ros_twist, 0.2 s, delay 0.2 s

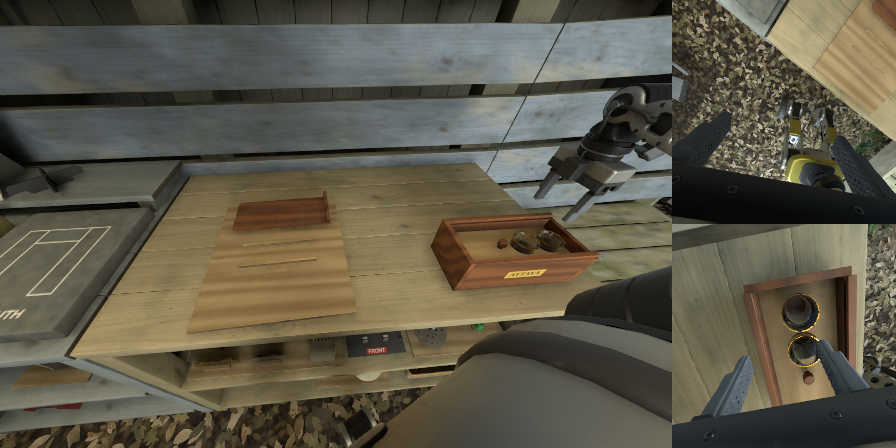R 231 -667 171, -1 0 -100, -94 34 1, 70. L 361 258 506, 0 0 -100, 0 -100 0, 110. Base. Head -28 44. Camera 112 -39 498, 63 -34 -70, -47 -88 0

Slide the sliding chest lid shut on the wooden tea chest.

right_twist: {linear: {x: 0.002, y: 0.001, z: 0.000}, angular: {x: 0.00, y: 0.00, z: 0.00}}
right_gripper: {position: 0.070}
left_twist: {linear: {x: 0.000, y: 0.000, z: 0.000}, angular: {x: 0.00, y: 0.00, z: 0.00}}
left_gripper: {position: 0.110}
cmd_vel: {linear: {x: 0.000, y: 0.000}, angular: {z: 0.48}}
head: {pan: 0.00, tilt: 0.00}
